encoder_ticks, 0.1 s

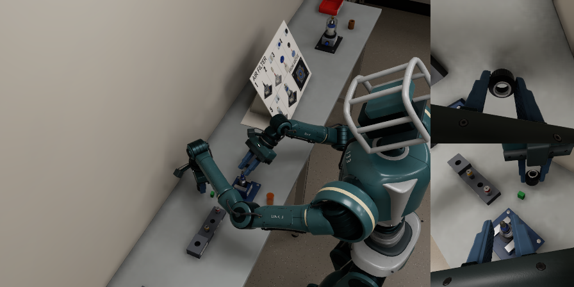R joints 40 6 -43 101 -134 79 -10, 473 99 135, 27 67 -69, 93 -37 0, 25. L joints 61 17 -45 55 -133 98 78, 603 197 43, 1 -1 -100, 82 -57 2, 34. Torso joints 457. Base. Camera -209 1053 1549, 44 -52 -74, -79 -61 -5
2507,2114,1559,3197,526,2941,1929,25,2739,2237,1539,2676,529,3166,2938,34,457,0,0,2048

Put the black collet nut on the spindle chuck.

2523,2145,1584,3265,552,2995,1962,25,2776,2245,1559,2719,546,3240,3026,0,457,0,0,2048
